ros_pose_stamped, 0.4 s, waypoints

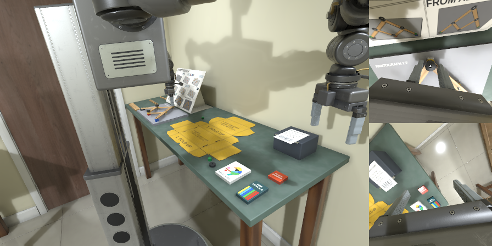R 552 -212 1000, 0 0 -100, 0 -100 0, 110. L 161 728 855, 0 0 -100, 1 -100 0, 36. Base. Camera 112 -646 1261, 8 92 -38, 99 -13 -10
right_pose: {position: {x: 0.5524, y: -0.2116, z: 1.0001}, orientation: {x: 1.000, y: 0.000, z: 0.000, w: 0.000}}
right_gripper: {position: 0.1100}
left_pose: {position: {x: 0.1613, y: 0.7282, z: 0.8550}, orientation: {x: 1.000, y: 0.007, z: 0.001, w: 0.002}}
left_gripper: {position: 0.0365}
base: {forward: 0.0000, left: 0.0000, turn_left: 0.000}

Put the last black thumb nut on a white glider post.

right_pose: {position: {x: 0.5525, y: -0.2119, z: 0.9999}, orientation: {x: 1.000, y: 0.000, z: 0.000, w: 0.000}}
left_pose: {position: {x: 0.1672, y: 0.6973, z: 0.8907}, orientation: {x: 0.999, y: 0.040, z: 0.000, w: 0.001}}
left_gripper: {position: 0.0405}
